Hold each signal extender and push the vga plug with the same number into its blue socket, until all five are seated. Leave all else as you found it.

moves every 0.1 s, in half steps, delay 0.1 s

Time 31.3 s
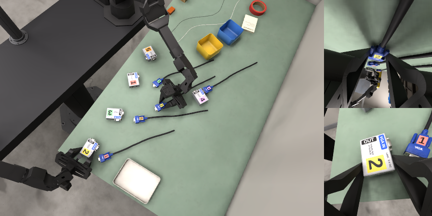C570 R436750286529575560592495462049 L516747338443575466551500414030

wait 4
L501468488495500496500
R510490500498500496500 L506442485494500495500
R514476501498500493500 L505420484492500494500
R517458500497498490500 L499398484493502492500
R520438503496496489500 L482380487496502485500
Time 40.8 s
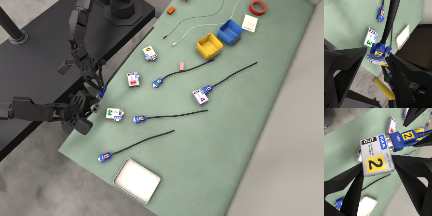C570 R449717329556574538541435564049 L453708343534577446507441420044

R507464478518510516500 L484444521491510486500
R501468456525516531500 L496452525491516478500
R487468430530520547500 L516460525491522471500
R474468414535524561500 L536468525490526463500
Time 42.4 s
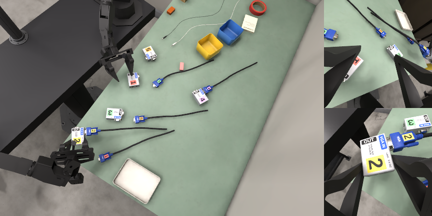C570 R429739294490575566598497519049 L477724362534561428416485448066

R495570504 L530562537527534480500
R498546503 L523554530524526485500
R500524503 L517544520517518490500
R500510503501500498517 L512532514512512494500
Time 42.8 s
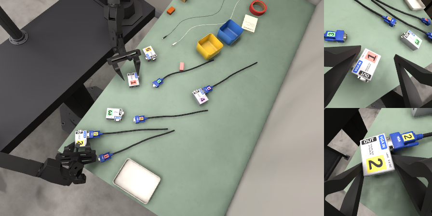C570 R428749295490575565598497519049 L482733367529568432408500461066

L508520506
L504510501504504498500
hold
hold
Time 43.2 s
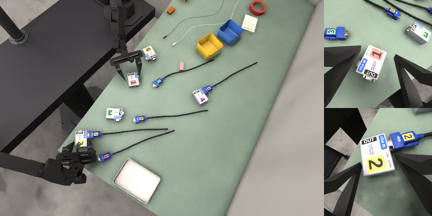C570 R428750295490575565598497519066 L482736368528570434407503464066

hold
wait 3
L505502496
L508508493
L511522486496500499500
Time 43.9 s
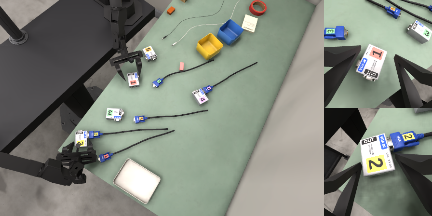C570 R428750295490575566598497519066 L482737368527570434407502464066

L511530478
L511536476
L509534474
L506524479
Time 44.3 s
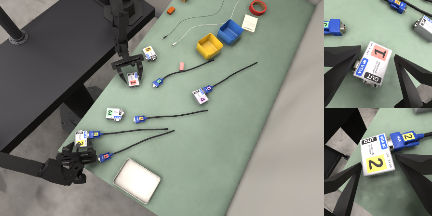C570 R428750295489575566598497519066 L483743367527570434407502463066

L506512482497502498500
L504502485
L505494486496502499460
L504492488496500499460
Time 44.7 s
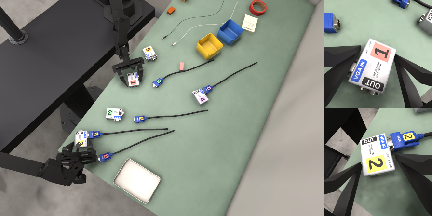C570 R428750295489575566598497519066 L484747365527570434406503465055

L503492490496500499460
L503492490496500499490
L503492490496500499490
L502492491497498500490
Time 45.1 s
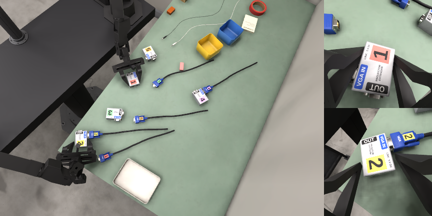C570 R428750295489575566598497519066 L484747365527570433406503465050

hold
hold
hold
hold
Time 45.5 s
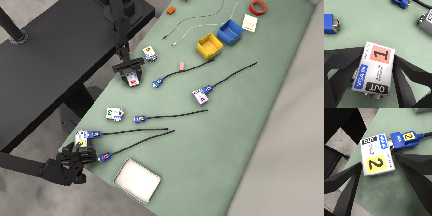C570 R428750295489575566598497519066 L484747365527570434406503465049

hold
R515476496499500494500 L503480492496500499500
R523456492498500489500 L502466494494498501500
R528438489498498486500 L503446492492498501500
R529420484494496481500 L503426490484494501500
R532408477491488468500 L508412483477482500500
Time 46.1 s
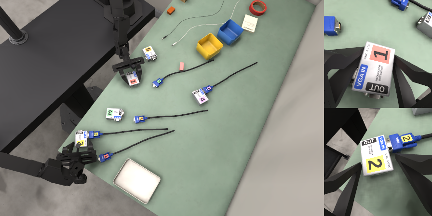C570 R429747294490575565598496520066 L484743365527569433407502464049

R535406473488480456500 L511410478472466501500
R539418474483466442500 L516428482470446500500
R542432477477458433486 L522450487470428500500
R548446479472450427500 L527466497474416498500
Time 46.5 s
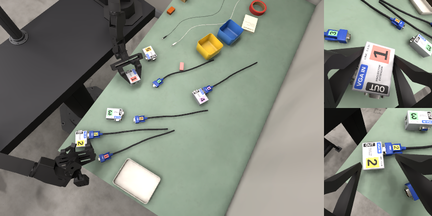C570 R433739290499581559590475536064 L486734364544561434418496443049

R549454484469444425500 L526486512482408497500
R551458485465440427500 L520496523491404498500
R551456485462438427500 L512500531496400502500
R552456484458438429500 L504506538501398508500
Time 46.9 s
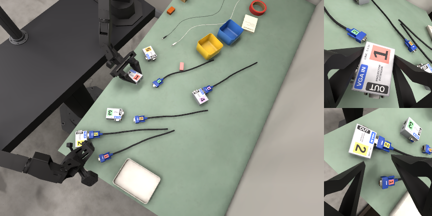C570 R440737288514588546557455568052 L490734367572556461457493410049

R553456482457436431500 L493512542505398514500
R553456482455436434500 L483518540510406520500
R553456482454436438500 L474524535510416523500
R554456481450436440500 L476532525509432522500
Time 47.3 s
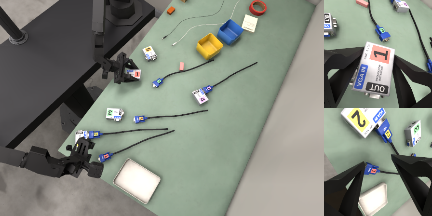C570 R447735285529590533511462592052 L488738374577564504508497400049

R554460481449436445500 L484538515506448519500
R550476483450438450500 L492538504503468512500
R545492486451442459500 L497532498
R537502490459454467500 L499518494
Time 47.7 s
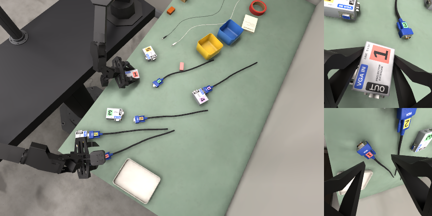C570 R454734281543588522469491595052 L486745377568569524530503405049

R528508496468466476500 L500508493497498500517
R520508500481478486500
R513502502490488490500
R509498502
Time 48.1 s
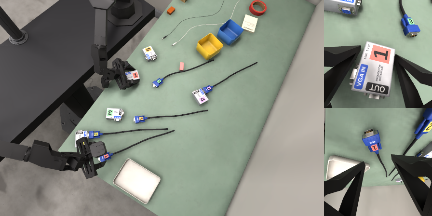C570 R458736281548586517454508589052 L486747377568569525531504405066

hold
R505494504500500497500
R503492502
R503492502
R503494502 L501490488494500501500
R504500505 L498478486493500500500
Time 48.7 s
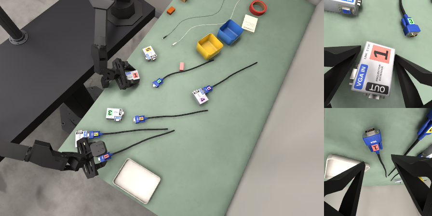C570 R458737280549586517454509588052 L486747377568569525531504405066

R505510506 L496460482492500501500
R506526509 L495444484493498502500
R507538510 L494428485494496508500
R513540510 L493422490496492519500
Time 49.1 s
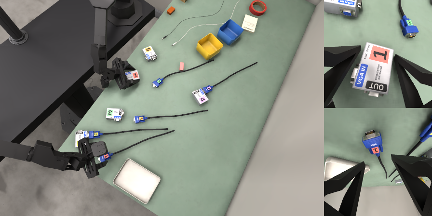C570 R458741281549586516454509588052 L486744377567570526531505405066

R518534506 L495424496501490533500
R518520503501500496500 L499436504503486552500
R520502503500500493460 L503450510504482568500
R519490502499500492460 L504462508499482582500
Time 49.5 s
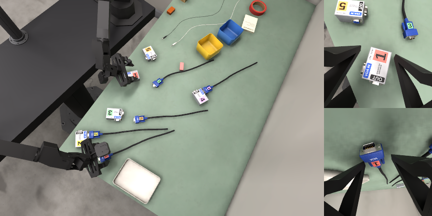C570 R459748282548586517454508588044 L485738379547582534533520408066

R517484500499502494460 L504470505493484590500
R514484501499500494490 L500472503485486591500
R514484501499500494490 L498472499478486590500
R513484502499500494490 L497468490468486591500
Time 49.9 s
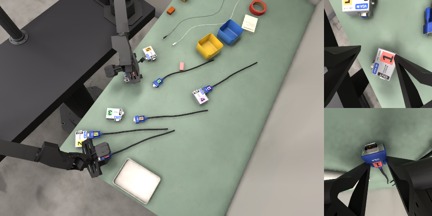C570 R459748282548586517454509588030 L485737382499593536525535410066

L500468487460486587500
L501472486454482585500
L504478485450480580500
L507480480445476574500
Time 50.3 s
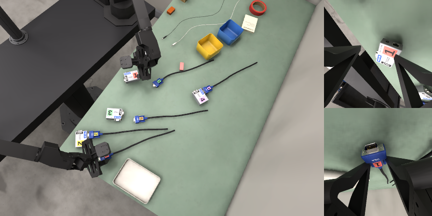C570 R459748282549586516454509588030 L485735381451586516516526405066

L513482480444474565500
L513490480450474550500
L512494481458476536500
L506498485472482524500
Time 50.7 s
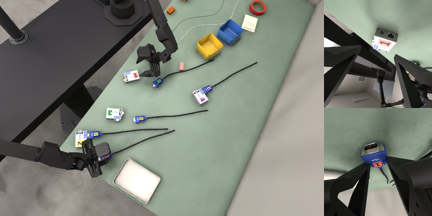C570 R459748282549586516454509588030 L488734379427567486522504403066

L503500490484488515500
L500500493491492508500
hold
hold
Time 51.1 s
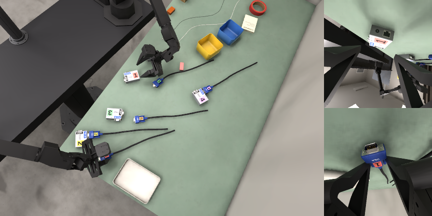C570 R459748282549586516454509588030 L488735378424561478527499404066

hold
L499502494
L495512494
L489532494
L484546495498500499500
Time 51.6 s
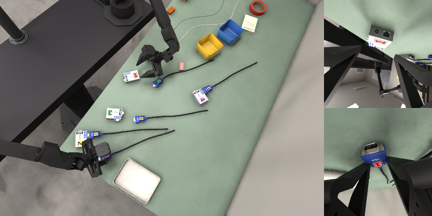C570 R460748282549586516454509588030 L487736378424561478528499404066

L481550496
L484544495
L488530496
L491518496
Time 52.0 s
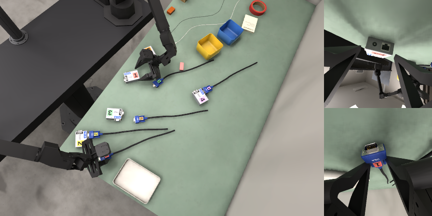C570 R460748282549586516454509588030 L485743378424561478527499404066

hold
hold
hold
L500496497497500500460
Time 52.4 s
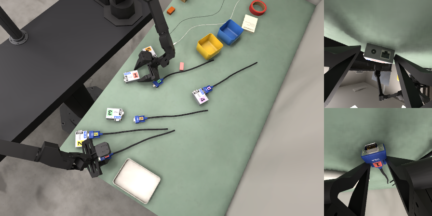C570 R460748282549586516454509588030 L484746377424561478527499404066

L500496497497500500460
L500496497498500499460
L500496497498500499490
L500496497498500499490
L500496497498500499490
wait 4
R516464499499500492500 L502482494497500498500
R519444494498500489500 L504466491495500496500
R520424493497500488500 L505446486495502494500
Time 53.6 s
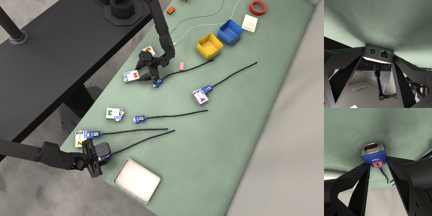C570 R460748282549586516454509588030 L484746377424561478528499404049

R519402492495498486500 L506426482493504490500
R513380492489492484500 L501404471490508480500
R503366492479484484500 L496388462489510467500
R489358492466474482500 L490376450487514450500
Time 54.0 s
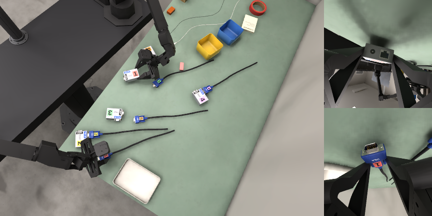C570 R459741281549586515452512587030 L484739376427565479526499403049

R472354497453464480500 L483370440482518437500
R457356508443454480500 L479366427478518426500
R446360515436446479500 L478362416471514421500
R440364523433442480500 L476354408463508423500
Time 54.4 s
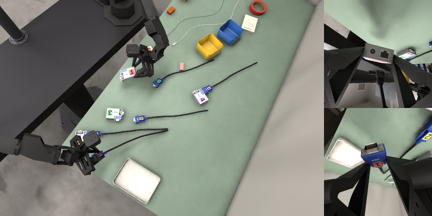C570 R454724280553585504438536570030 L481723368449584482515488402049

R439368529433442480500 L477348400456504425500
R441370536433442480500 L476340398450498430500
R446372542431442479500 L473334395445496437500
R455374547430442480500 L467328393439494445500
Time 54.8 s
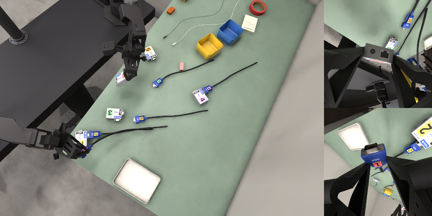C570 R444707285559580492425559529030 L477705354484593467505467406049

R462376551428442479500 L464326394437494451500
R474376555428444479500 L458334392435494457500
R489378559427446478500 L452342394434494461500
R504394565427448481500 L446346398434496468500
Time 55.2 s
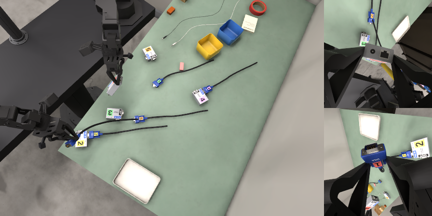C570 R439693292568571484427567485030 L472687339507583445498445417049

R519412572425450484500 L441350401433498473500
R538416576426452482500 L439348407432500477500
R552422578426454482500 L437348413433502483500
R562434574433458483500 L439364425439504485500
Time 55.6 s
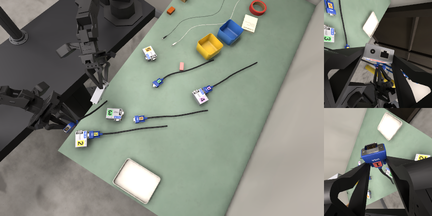C570 R442680304579557478445552435030 L462664322520554419489419443049

R563440567444464485500 L447386438447506488500
R555448546460474487500 L462416454459506492500
R544458528474484491500 L478442466472506494500
R530466513 L494460478481502496500
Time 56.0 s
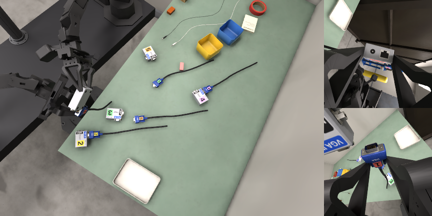C570 R451675314586546478462530413030 L453651312521532407483408465049

R519470504495496494500 L502468487
R512472501
hold
hold
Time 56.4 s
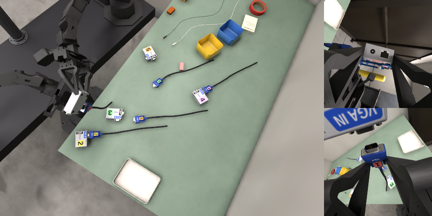C570 R453674315587545478464527411030 L453651310521528406481407468049

hold
R499466492500500493500
R492456487500502490500
R489440482
R488426479502502487500
R488428479
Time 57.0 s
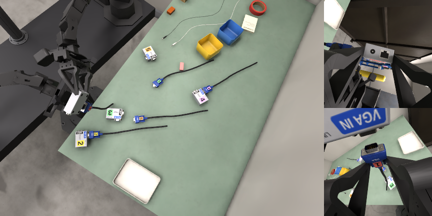C570 R453672314587544478464526410030 L453651310521528406481407468049

R490434483
R494444488503502490500
hold
hold
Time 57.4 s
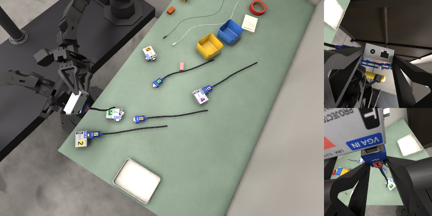C570 R452669312587543478464526410030 L453651310521528406481407468049

hold
R496446489501502488500 L506480502496500502500
R498440486500502487500 L510494500500498500500
R498428479498502483500 L516512499504496501500
R499414472494502481500 L521534498510496497500
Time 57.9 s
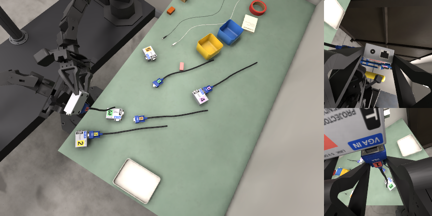C570 R452669312587543477464526410030 L453651310521528406482407468049

R501402466492502477500 L528554499515494496500
R501390458491502476500 L534572498520492497500
R502380454490502473500 L537588497524492495500
R500372450491502471500 L538598496526490495500
